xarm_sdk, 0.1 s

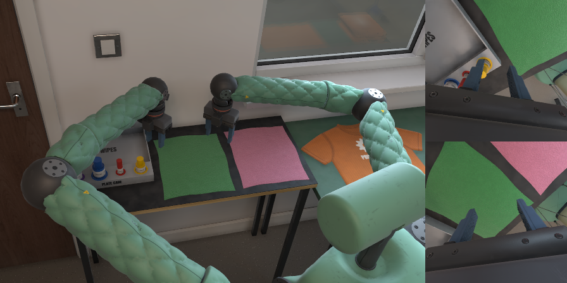R 762 -61 150, 0 -1 -100, -81 -58 0, 72. L 830 150 148, 0 0 -100, -88 -47 0, 42. Base. Camera -204 567 1188, 62 -39 -68, -48 -88 7
right.set_servo_cartesian([761.7, -60.9, 150.0, 179.8, -0.2, -54.3])
right.set_gripper_position(556)
left.set_servo_cartesian([830.2, 150.5, 147.6, 179.8, 0.2, -62.0])
left.set_gripper_position(328)
base.move(0.0, 0.0, 0.0)

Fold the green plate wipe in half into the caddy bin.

right.set_servo_cartesian([764.5, -64.4, 138.5, 179.8, 0.0, -63.3])
right.set_gripper_position(525)
left.set_servo_cartesian([830.0, 138.9, 145.5, 179.8, 0.2, -71.0])
left.set_gripper_position(351)
